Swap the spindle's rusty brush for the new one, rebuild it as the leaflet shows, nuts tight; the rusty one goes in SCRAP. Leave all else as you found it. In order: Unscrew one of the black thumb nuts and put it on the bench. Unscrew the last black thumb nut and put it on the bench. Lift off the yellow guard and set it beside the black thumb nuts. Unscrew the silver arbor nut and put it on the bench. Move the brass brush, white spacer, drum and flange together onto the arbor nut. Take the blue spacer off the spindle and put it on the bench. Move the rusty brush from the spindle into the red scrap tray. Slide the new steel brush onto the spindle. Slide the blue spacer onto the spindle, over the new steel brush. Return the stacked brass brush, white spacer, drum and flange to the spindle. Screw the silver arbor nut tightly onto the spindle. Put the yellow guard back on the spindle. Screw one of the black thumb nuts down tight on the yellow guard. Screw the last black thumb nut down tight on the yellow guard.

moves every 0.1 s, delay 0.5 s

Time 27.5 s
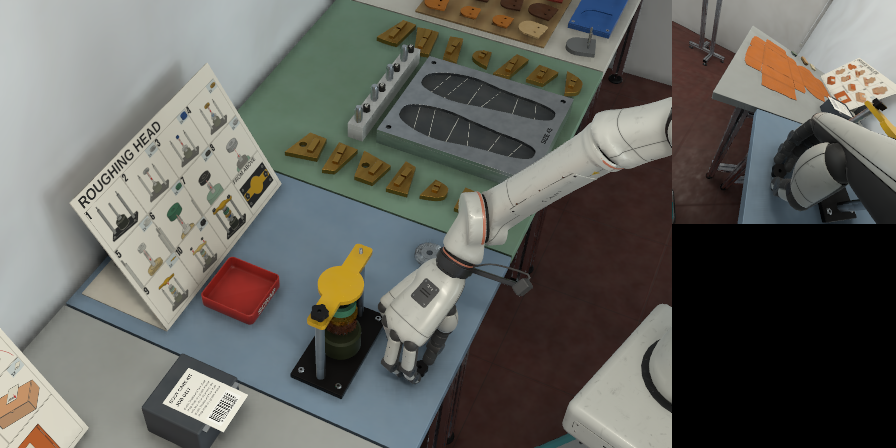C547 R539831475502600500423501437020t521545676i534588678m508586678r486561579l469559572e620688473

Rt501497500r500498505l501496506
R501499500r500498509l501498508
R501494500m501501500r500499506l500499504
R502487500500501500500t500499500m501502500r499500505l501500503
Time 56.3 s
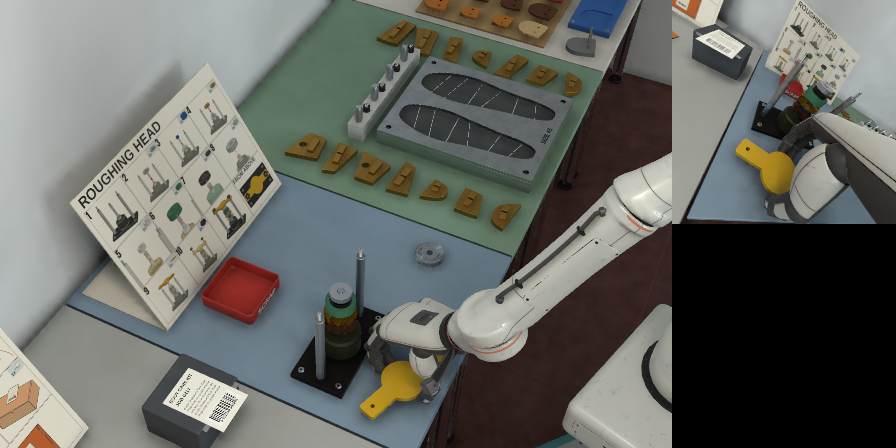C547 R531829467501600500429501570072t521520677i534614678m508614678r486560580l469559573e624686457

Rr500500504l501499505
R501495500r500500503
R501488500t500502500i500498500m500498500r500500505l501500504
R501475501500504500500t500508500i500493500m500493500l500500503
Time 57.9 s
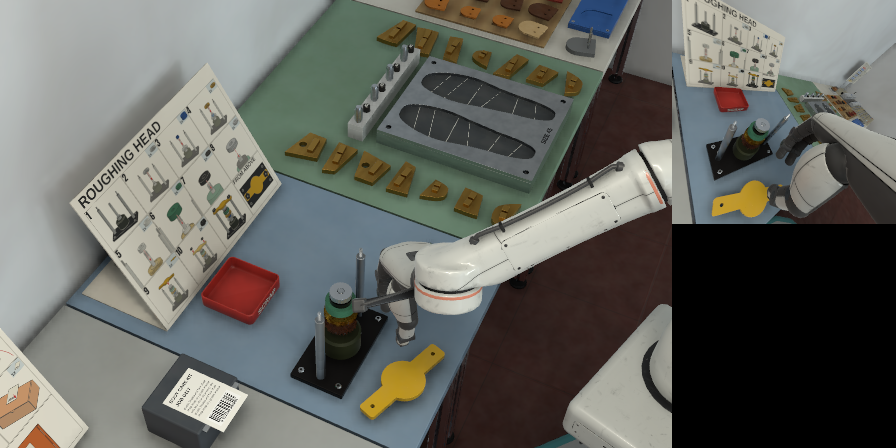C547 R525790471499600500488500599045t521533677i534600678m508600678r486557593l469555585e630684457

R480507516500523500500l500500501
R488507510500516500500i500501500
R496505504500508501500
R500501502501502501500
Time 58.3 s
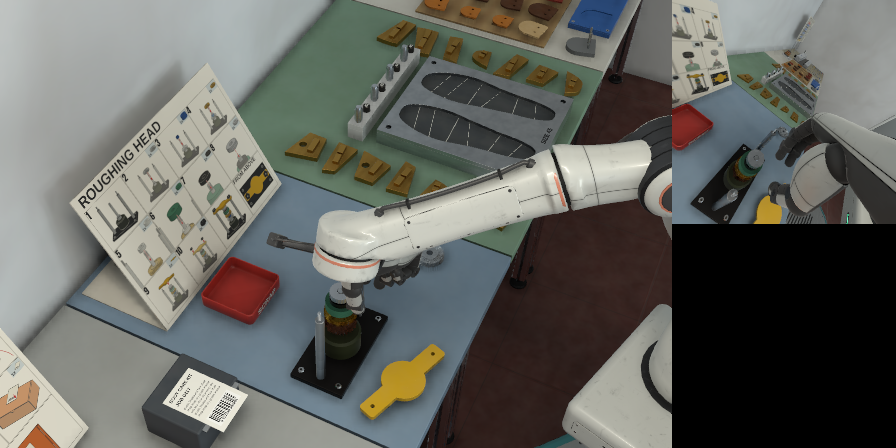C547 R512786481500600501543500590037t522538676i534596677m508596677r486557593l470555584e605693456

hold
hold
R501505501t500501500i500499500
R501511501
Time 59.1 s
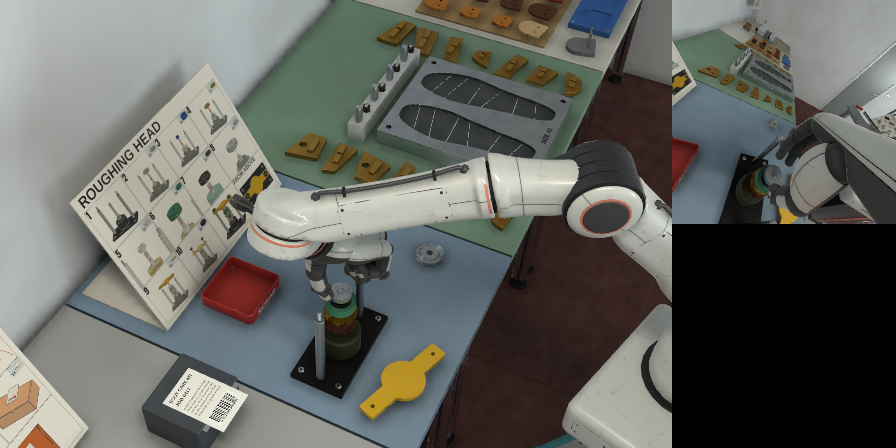C547 R504789487500600501569499572043t521534677i533599678m508598678r486557593l470556585e586707460

Rt500505500i500494500m500495500
Rt501506498i500496499m500498499
Rt502521494i499490497m500491496r500500497l500500497
Rt503534488i498484494m500485493r500500496l501500496
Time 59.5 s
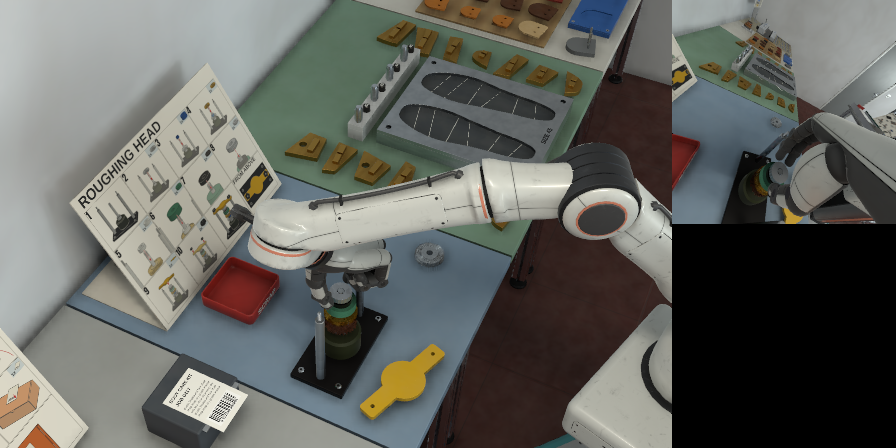C547 R503794487500600501569499572039t521536677i533596678m508597678r486557593l470556585e585708460

R502499500500498500500t504538486i497481494m499483493r500500496
R502498500500489500500t504535487i497482494m499485494r500500496l501501496
R502498500500477500500t504536487m499485494r500500496
R502498501500466500500t503537487i497481494m500484494r500501496l501501497
R502498501500459500500t503536487m500485494r500501496l500501497
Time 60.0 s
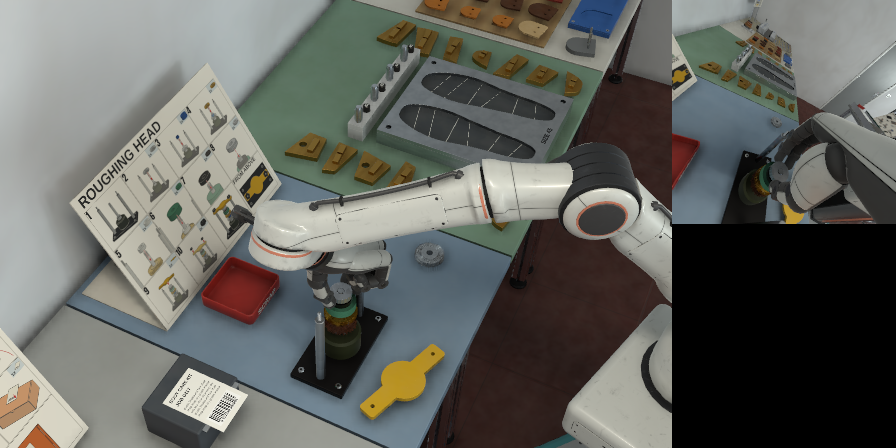C547 R504795487500600501569499572028t521541676i534591678m509590677r486557593l470556584e585708460

R502498500500458501500t503535487i497483494m500486494r500501496l500501497
R502498500500457501500t503533489i497484495m500487495r499501496l500501497
R502498501500457501500t502531490m500488495r499501497l500501497
R502498501500457501500t502530490i498485495r499501497
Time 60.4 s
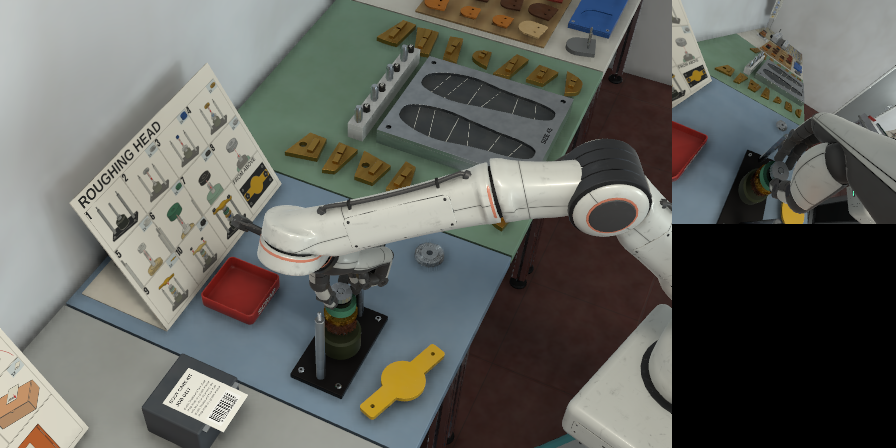C547 R503795487500600501556499583026t522542676i534590678m508589677r486557587l470556579e589704459

R503498500500462501500t502529490r500502498l500501498
R503498500500471502500t501522494i499489497m500491497l500501499
R502498500500484502500t500507498i499496499m500497499r500500501l500500501
Rt500499500i499500500m500500499r500499501
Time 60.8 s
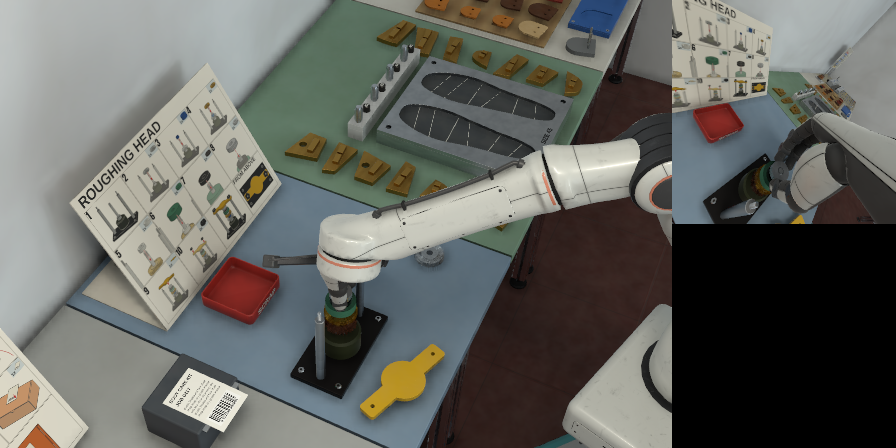C547 R504795487501600500497500600026t522542676i533591678m508589677r486558583l470558575e606693458

Rt500498500i499501500m500501500
R501498501t500498500i500501500m500501500
R497497507t500498500i500502500m500502500
R494496513t500495500i500505500m500506500r500499502l501499501
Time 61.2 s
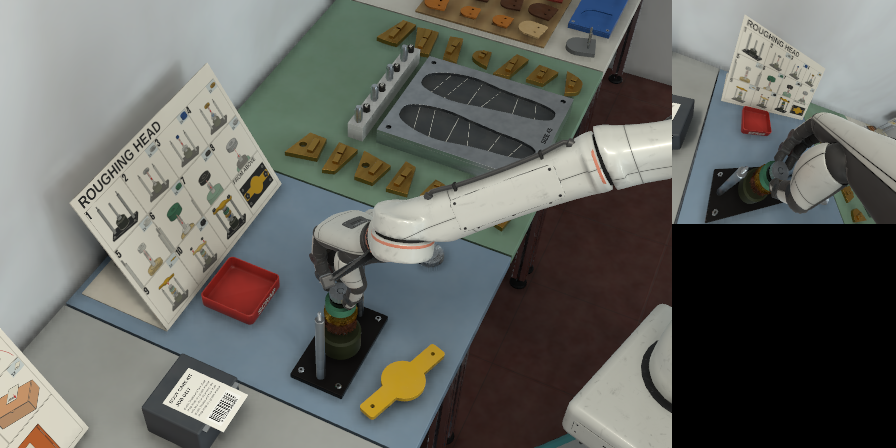C547 R504795487501600500445500583026t522542676i534591678m508589677r486560580l469559572e620687460

R498497516t499495500i500506500m500508500r500500505l500500504
R504498517500500500500r500499505l501498507
R504498518t498506499r499502506l500499505
R499498518t498510499r500499507
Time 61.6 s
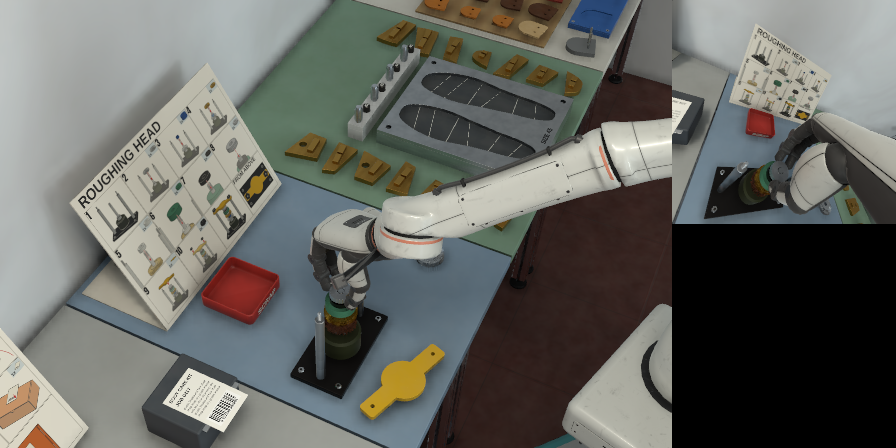C547 R504795487500600500441500581031t522539676i533593678m508591678r486559581l469559574e622686461

R492499516t500512498m501500500r500499507l500500502
R487499511t503513498l501500502
R484499504t507513499l501500502
R484499498t509510499l501500502
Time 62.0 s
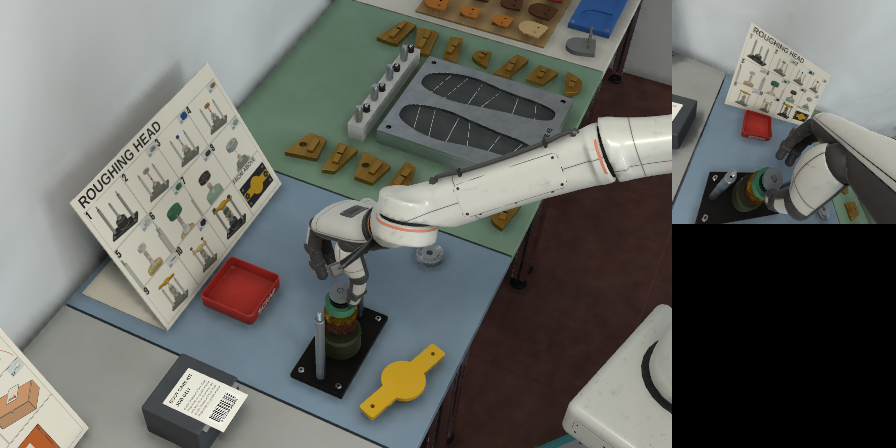C547 R503794492500600500441500581053t522524678i534599678m508599677r486558585l469558578e621687462

R486499491t510504500l500499502
R490499485t511499501
R497499483t508494502l500499501
R503500483t504491502l501499501
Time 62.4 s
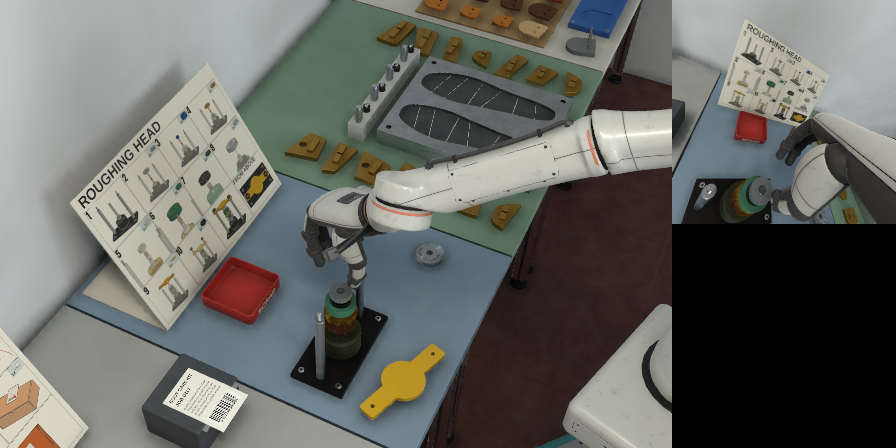C547 R501794498501600500441500580047t514531676i534599678m509599677r486557593l469557581e618687464

R510501486t501488503
R516501489t498486503
R519501496t494486503
R520502502t491487502
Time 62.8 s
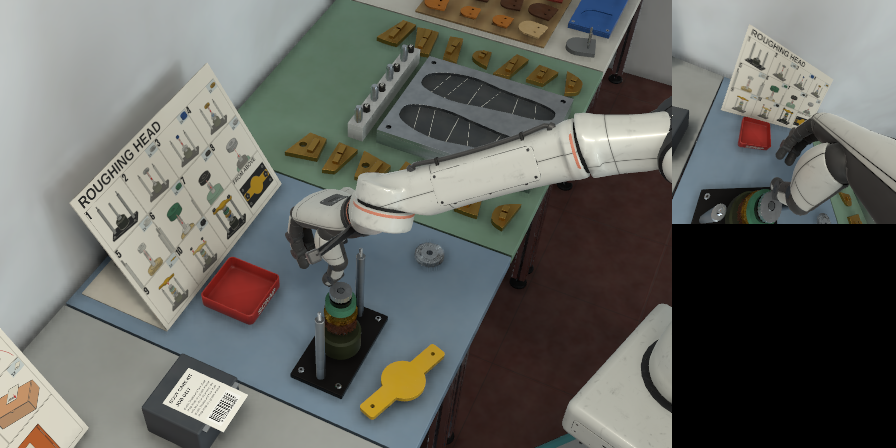C547 R494793496500600500441500580034t523544674i534599678m509599677r486557594l469556584e614689463

R518502510t489490501
R513502515t488497500
R506501517t489503499
R499500517t493508499
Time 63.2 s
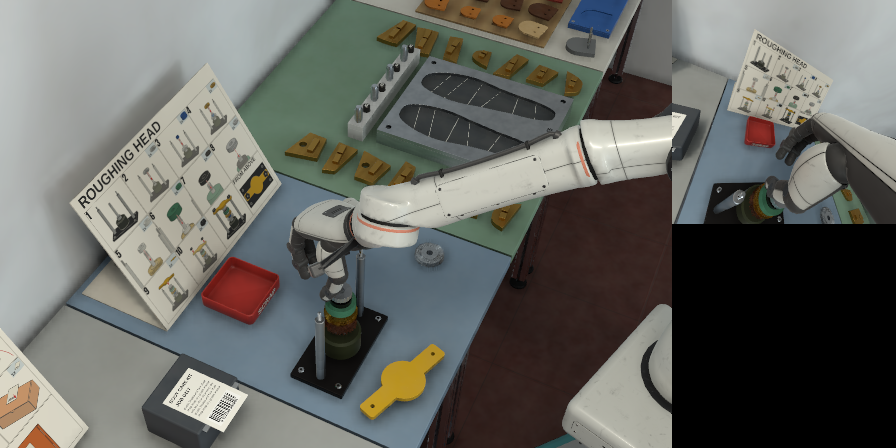C547 R497793489499600500441499581038t531540676i534599678m509599677r486557594l470555585e616688462

R493499515t497510499
R488499510t501510499
R486499504t505511499
R484499499t508510499
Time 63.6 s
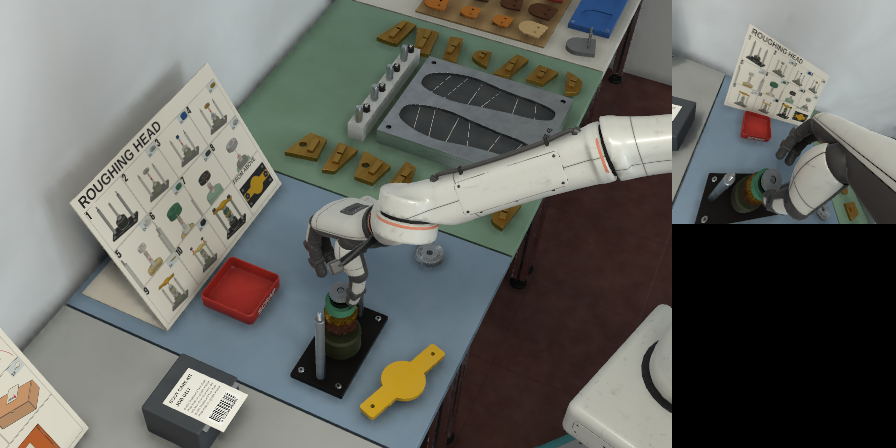C547 R503793492500600500441500581056t523522678i534599678m509599677r486557594l470555585e621686462

R486499491t511506500
R490499485t513501500
R497499482t513495502
R504499482t508491502
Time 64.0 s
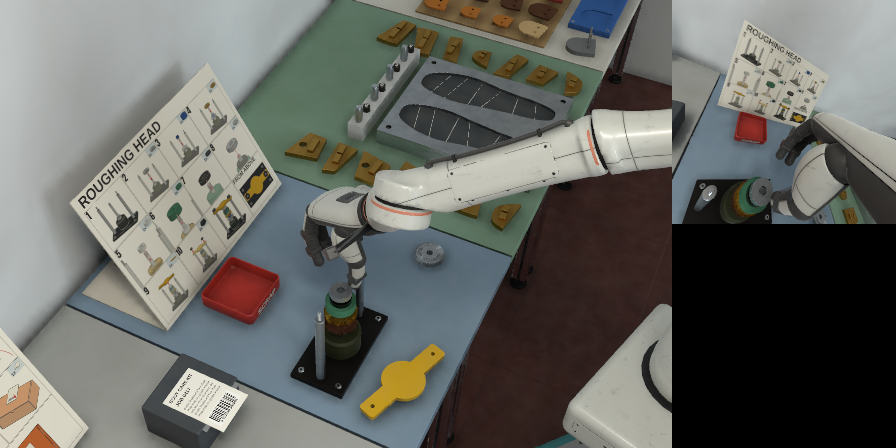C547 R501793498500600500441500581051t512527677i534599678m509599677r486557594l470555585e618687464

R511500485t505487503
R516502489t500484503
R518502496t495485503
R519502502t492487502
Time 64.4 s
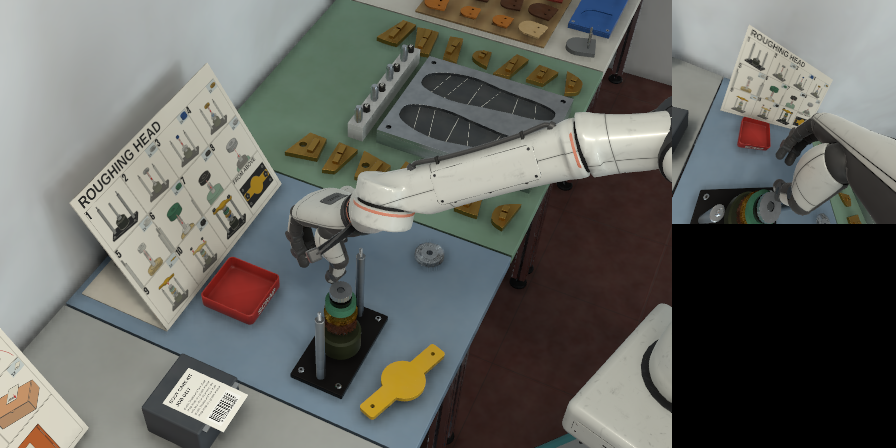C547 R494793496500600500441500580034t519544674i534599678m509599677r486557594l470555585e614689463

R518502509t490490501
R514502514t489497500
R506501517t490503499
R499500517t492508499
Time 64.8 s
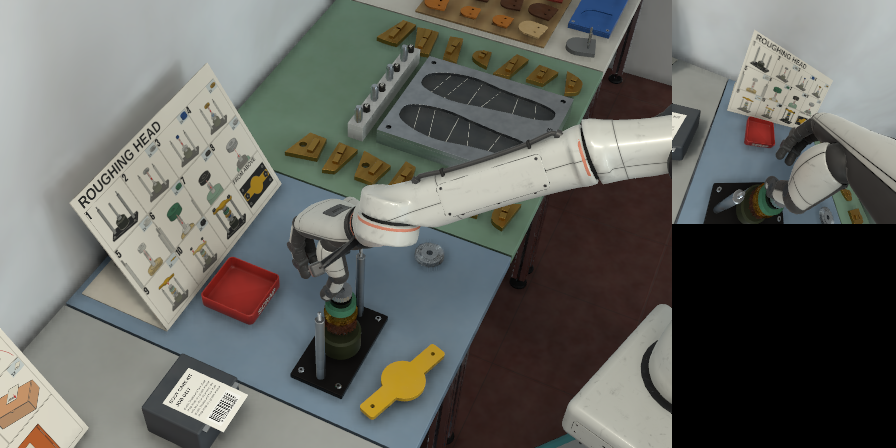C547 R497792489499600500441499581038t532539676i534599678m509599677r486557594l470555585e617688462

R493499515t496510499
R488498511t500512499
R485499505t504512499
R484499498t508511499
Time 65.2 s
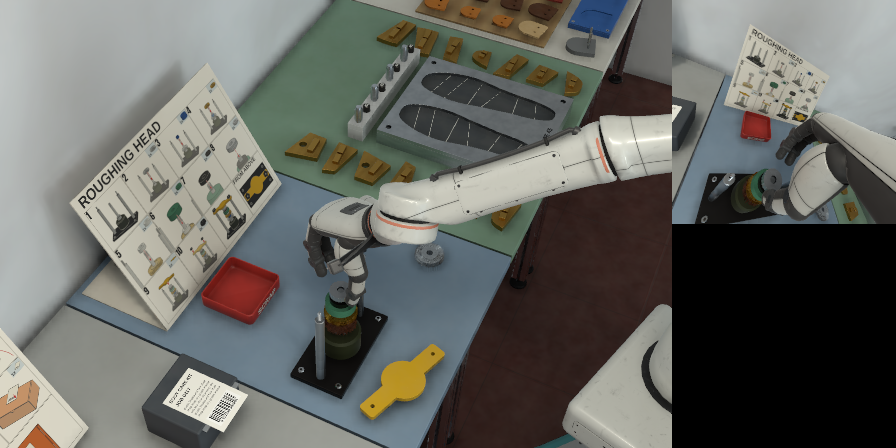C547 R503793492500600500441500581056t524522678i534599678m509599677r486557594l470555585e621686462

R487499491t511507500
R490499485t513502501
R496499482t513495502
R504499482t508491502
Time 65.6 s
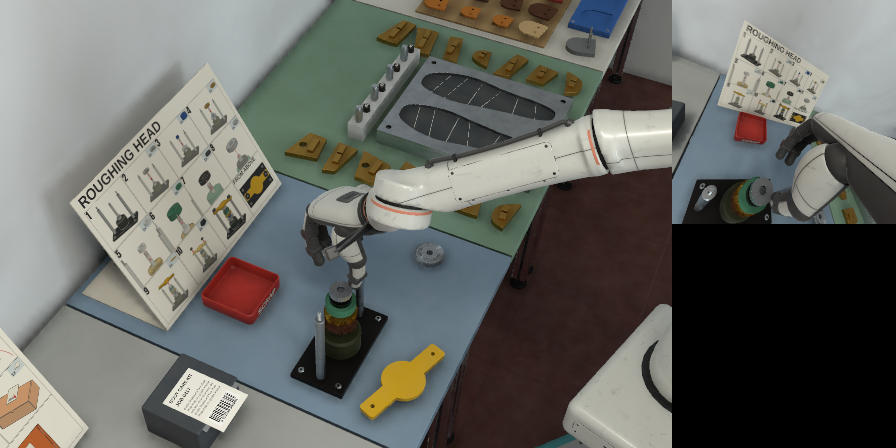C547 R501793498500600500441500581051t512527677i534599678m509599677r486557594l470555585e619687464

R511500485t505487502
R516501489t500484503
R519502495t495485503
R520502500t491492502i500498500m500498501
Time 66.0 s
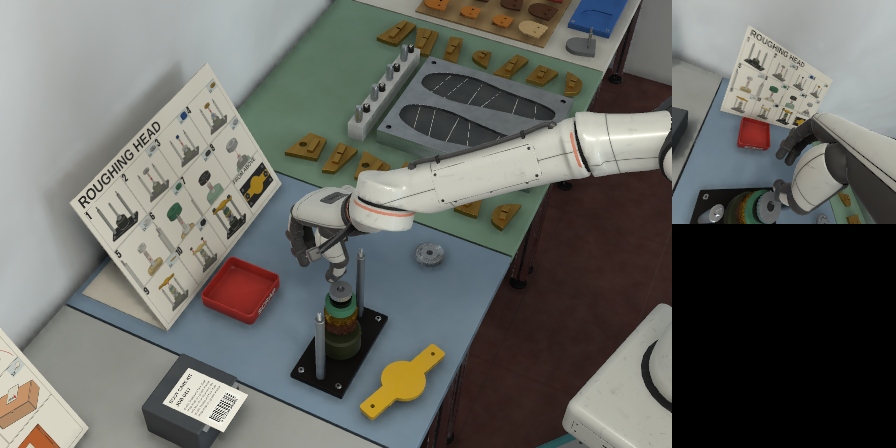C547 R494793496500600500441500580034t519544675i534599678m509599677r486557594l470555585e614689463

R516503500t490502500i500497499m500499500r500500499l500500499
R511503497t491511498i500496499m500498499r500500497l500501497
R509502494t493506499i501500500m500499500r499500500l500501500
R507501494t494504499i500501500r500500501l500500501
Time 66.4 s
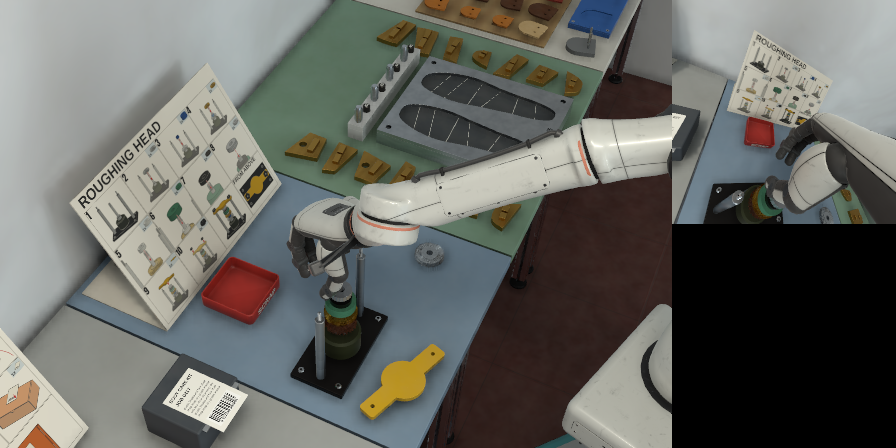C547 R496792490499600500441499581038t532540675i534599678m509599677r486557594l470555585e617688462

R505500496t495501500m500500501
Rt499500500
R501499500t501499500
hold
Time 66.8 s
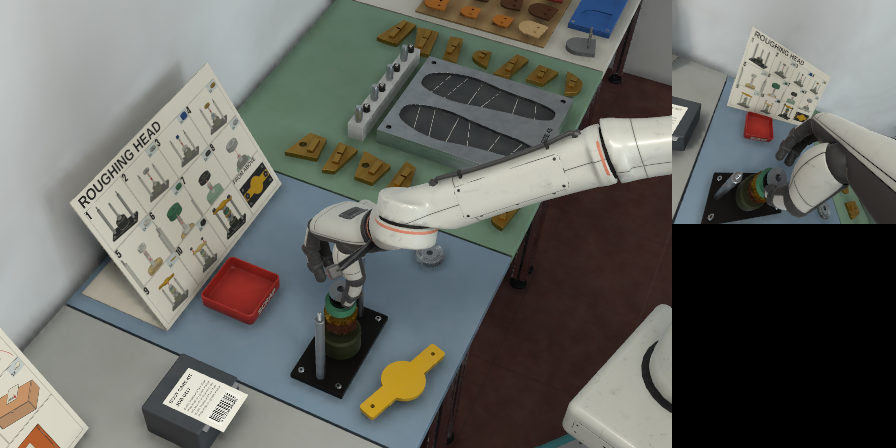C547 R502793488499600500441500581043t526533677i534596677m509598677r486557593l470555583e621686461

hold
hold
R498499505t501498501i500502501m500502500
R496499511
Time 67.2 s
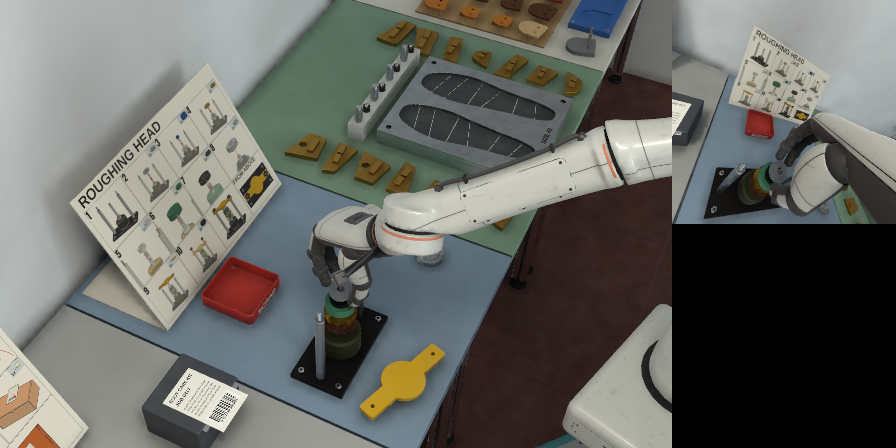C547 R504793487500600500441500581040t520536676i534597678m509597678r486557594l469555584e623686461

R501499515t500498500i500502500
R507499517t500502499
R505499520t499506499
R499499520t499508499
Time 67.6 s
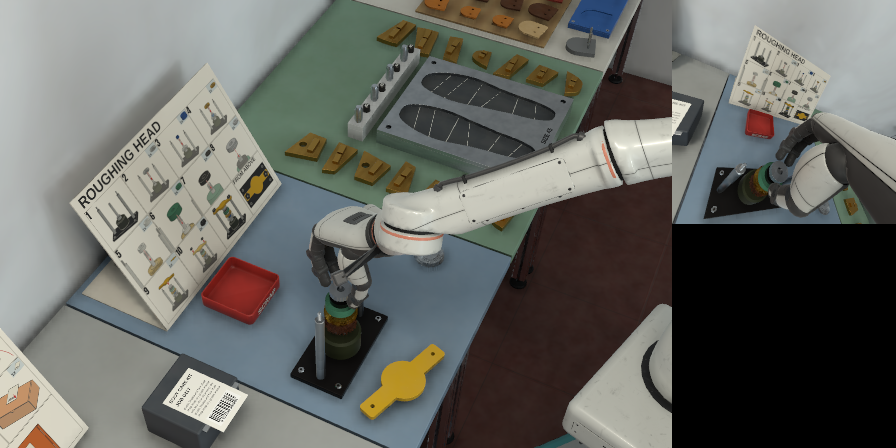C547 R504793487500600500441500581041t521535676i534597678m509597678r486557594l469555584e622686461

R491499518t500509499
R485499513t502509499
R481499505t504508499
R481499497t505506499
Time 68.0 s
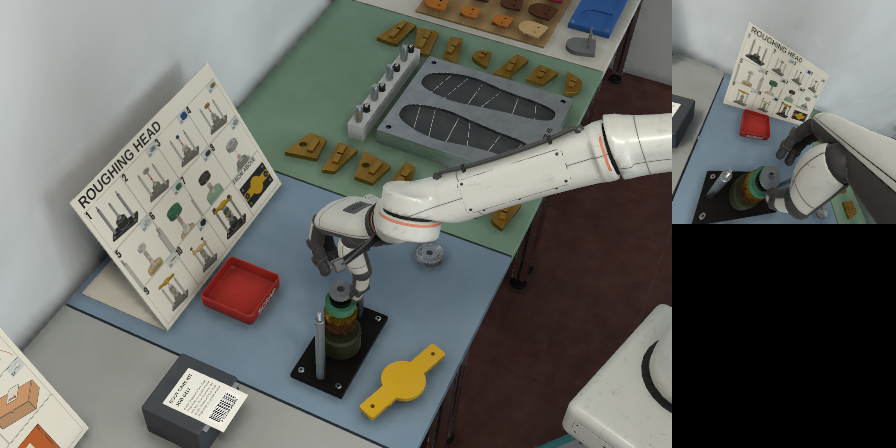C547 R504793493500600500441500581050t521528677i534599678m509599678r486557594l469555584e622686462

R484499489t506502500
R489499483t506498500
R493499478t504495501
R499500476t502492501
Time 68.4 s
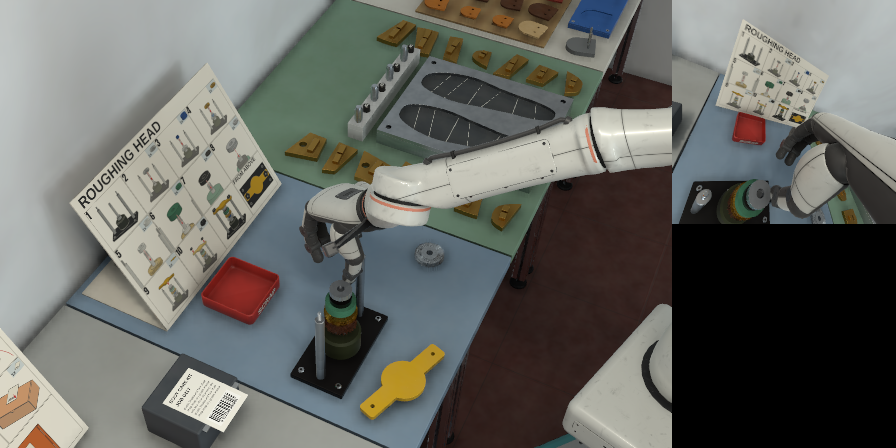C547 R500793499501600500441501581043t517535676i534600678m509599678r486557594l469555584e619687464

R510500478t501489502
R520499485t498494501
R526498494t497498501
R525499501t497502500i500498500m500498499
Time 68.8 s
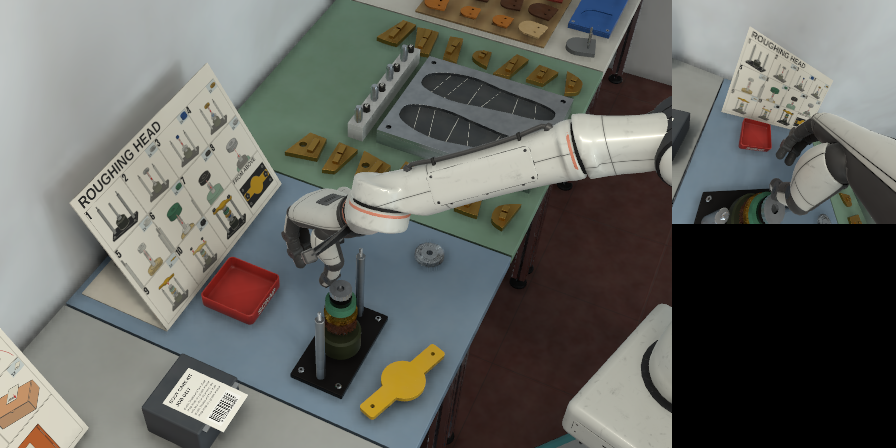C547 R493793495500600500441500581035t523543675i534600678m509599678r486557594l469555584e613689463

R517500501t499506499m500497499r500500499
R508500498t500513497i499495499m499493498r500500496l501501497
R503500497t501518496i499492499m499491498l501501496
Rt499497501i500500501m500502501r500500501l501500501
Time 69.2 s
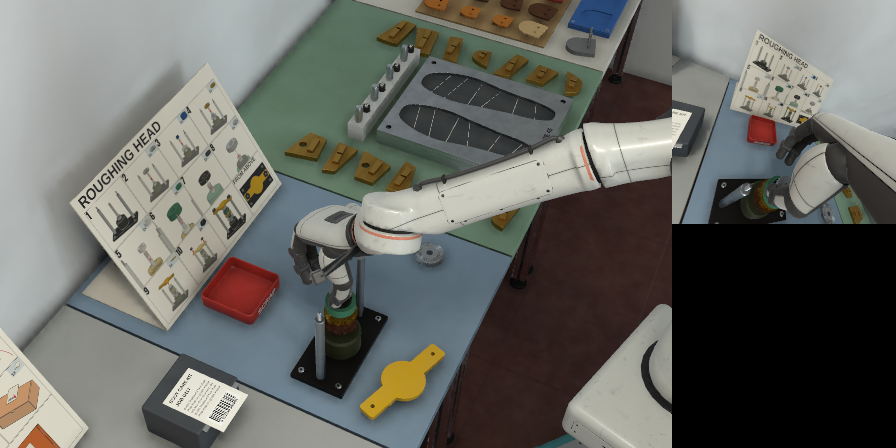C547 R498793487500600500441499581045t524533676i534600678m509599678r486557594l469555584e616688461

R501499501t499492502i501503501l500500502
Rt500490502m501506501
Rt500496501m500502501l500500501
hold
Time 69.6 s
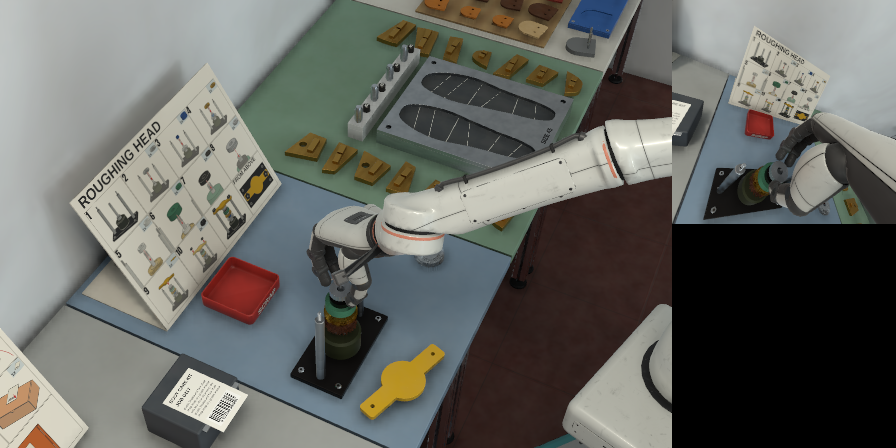C547 R504793487499600500441500581033t522541675i533596677m509594677r486557591l470556583e623686461

R501499500500507500500t500502500m500499500
R501499500500519500500
R500500500500531500500
R500500500500541500500
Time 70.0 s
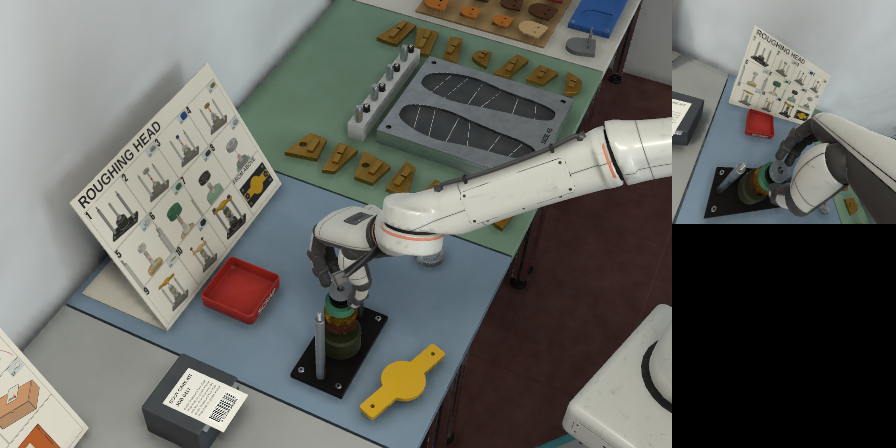C547 R504793487500600500441500581042t521534677i534597678m509598678r486557593l470556584e622686461

R500500499500543499500t500507500i500494500m500494500
R501501499500537499500t500512500i500488500m500489500
R501501500500525499500t500504499i500498499m500498499
R501501500500511499500t501508498i499497499m500498499r500501497l500500498
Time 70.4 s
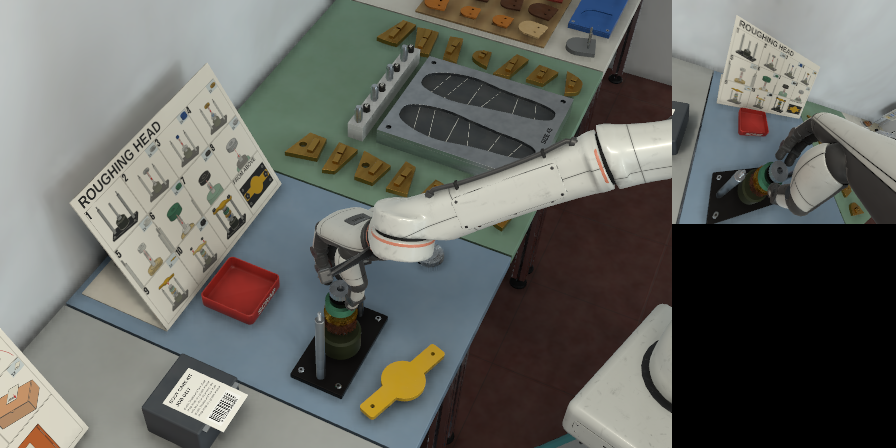C547 R504793487500600500457500590041t521535677i534598678m509598678r486557594l470556584e620687460

Rt503514496i498496498m499496497r500500496l501500496
R502499500500500499500t503516496i499493499m499493498r500500496l501501496
Rt502516496i499492498m499493498r500500496l501501496
Ri499491498r500500496l501501497
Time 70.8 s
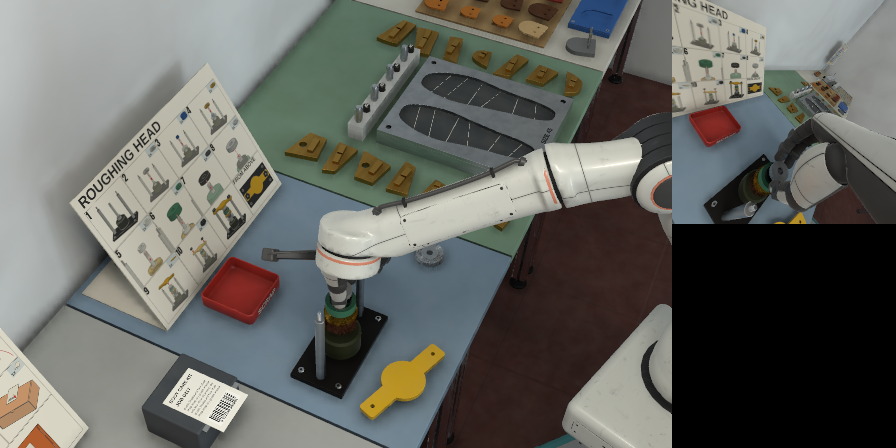C547 R504793487499600500514500599030t521540678i534592679m509592679r486557594l470556584e604694458

Rr500501496l501501497
R501500501500493500500m500494498r500501496l500501497
R502499501500479500500
R502499501500467500500r499501496l500501497
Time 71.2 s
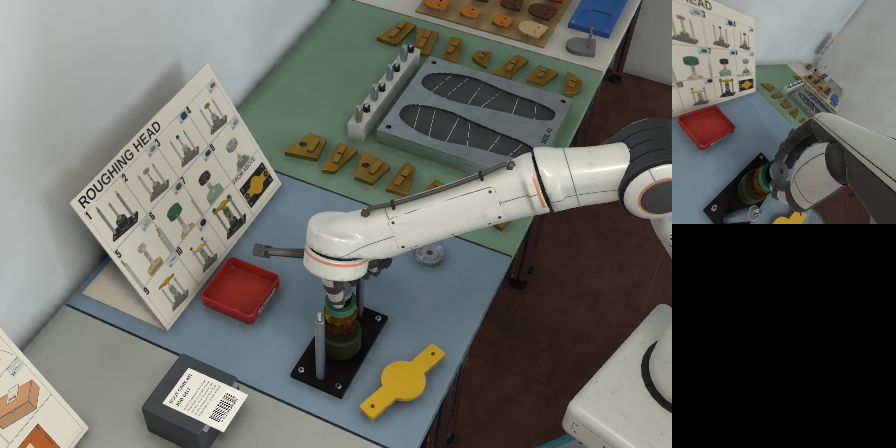C547 R504793486500600501519499598029t521542676i534593678m509592677r486557589l470556581e601696458

R502499501500458501500
R502499501500454501500r499501497l500501497
R502499501500452501500
R502499501499455501500r500502498
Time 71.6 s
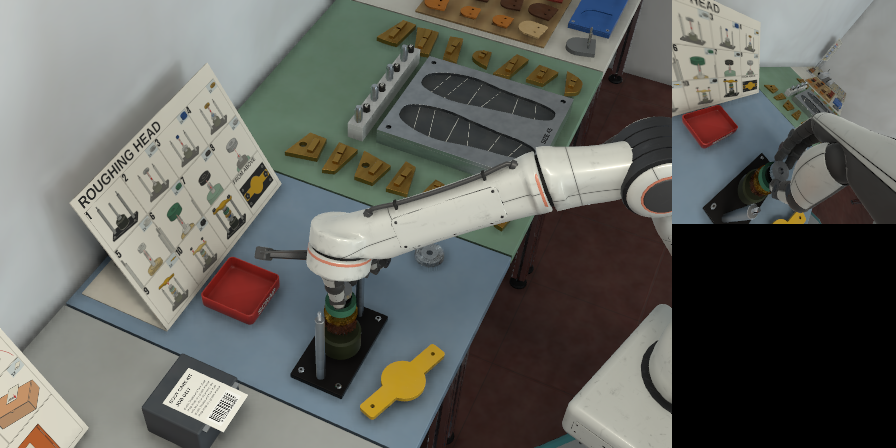C547 R504793487501600501511499599028t521542676i534592678m508591677r486558584l470558576e602695458

R502499500499463502500
R502499500499470502500
R502500500499476501500
R502499500499479501500
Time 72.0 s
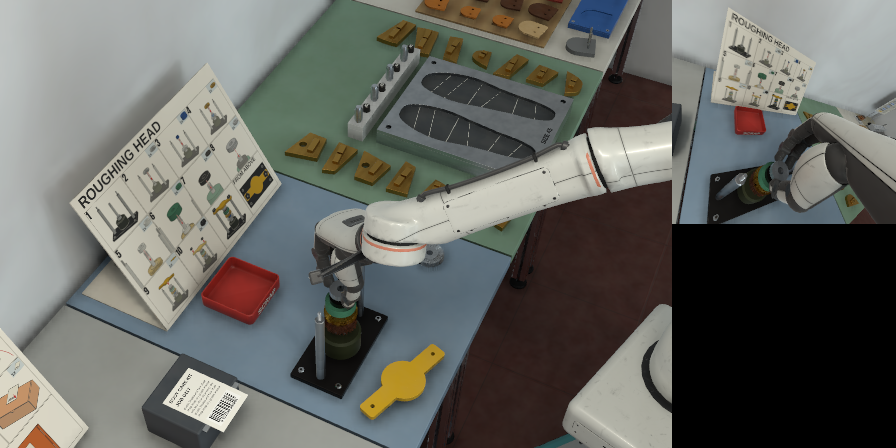C547 R504793487501600501450500586028t522542677i534592678m508591677r486559581l469559573e617688460

R502499500499482501500
R502500500499484501500
R502500500499485501500t499515496r499501499
R502499500499485500500
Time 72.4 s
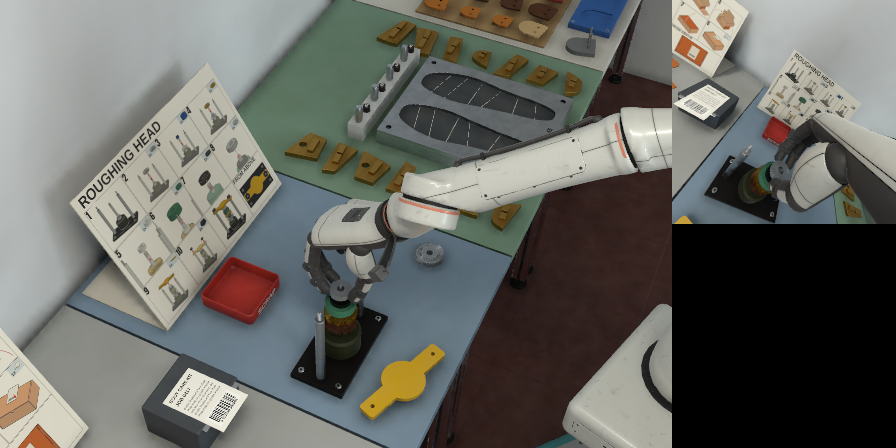C547 R504793487501600500413501549028t522543676i534593678m508591677r486560580l469559572e628685462

R502499500499484500500
R502500500499484500500
R502500500499483500500
R501499500499481500500
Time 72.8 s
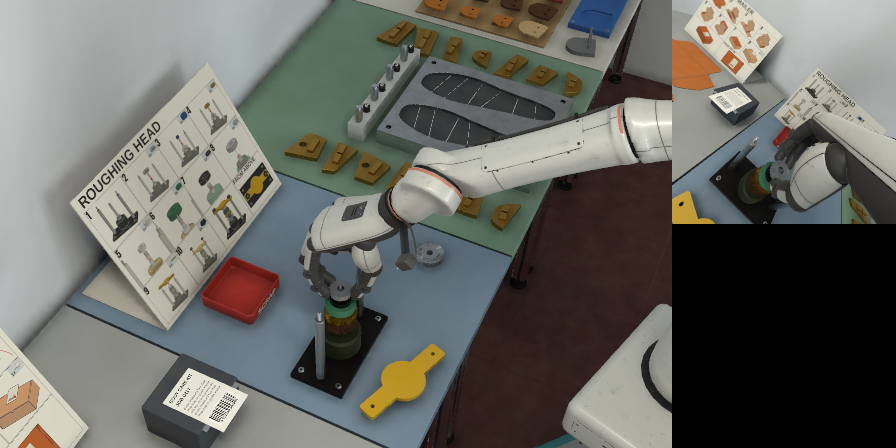C547 R504793487500600501403500524028t522543676i534593678m508591677r486560580l469559572e629684464

R501499500499478500500
R501499500499475501500
R501499500499472500500
R501499500499468500500
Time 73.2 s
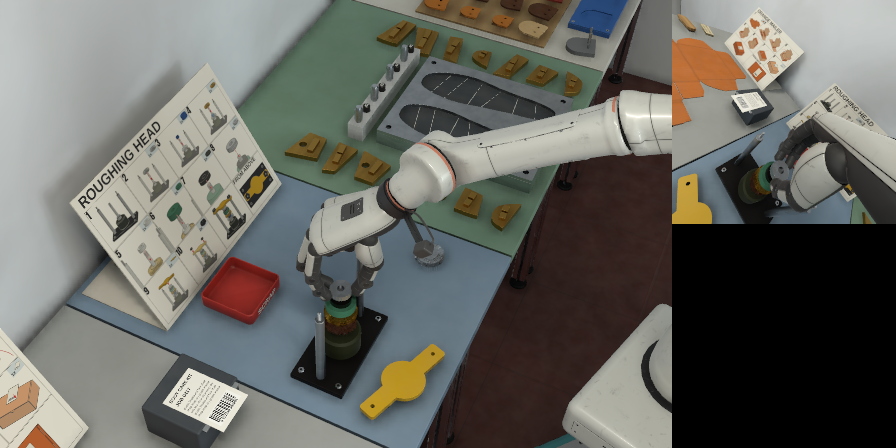C547 R504793487501600501400501500028t521543676i534593678m508592678r485561579l469559572e628685466

R501500501499463500500
R501500501499458499500
R501500501499456498500
R501500500499454498500
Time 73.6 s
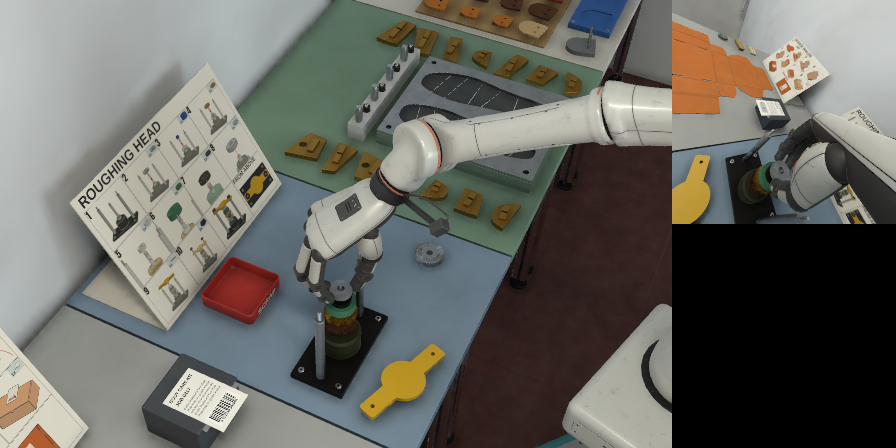C547 R504793487500600501406501466028t521543676i534593678m508592678r485561579l469559572e623686469

R501500500499454498500
R501500500499457498500
R501500500499463498500
R501499500500473497500
